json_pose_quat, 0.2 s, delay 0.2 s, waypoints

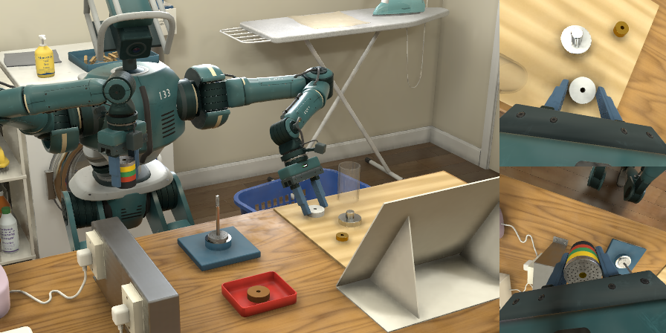R 432 -154 201, 0 -1 -100, -50 87 -1, 47. L 440 340 27, 53 15 -84, 27 -96 0, 53. Base. Camera 2027 -637 902, -83 41 -38, 45 89 0
{"right": {"position": [0.432, -0.154, 0.201], "rotation": [0.000, 0.258, -0.966, 0.004], "gripper": 0.047}, "left": {"position": [0.440, 0.340, 0.027], "rotation": [0.039, -0.949, -0.130, -0.284], "gripper": 0.053}, "base": [0.000, 0.000, 0.000]}

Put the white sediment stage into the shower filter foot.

{"right": {"rotation": [0.000, 0.251, -0.968, 0.004], "gripper": 0.039}, "left": {"position": [0.440, 0.339, 0.027], "gripper": 0.044}, "base": [-0.001, 0.000, 0.000]}
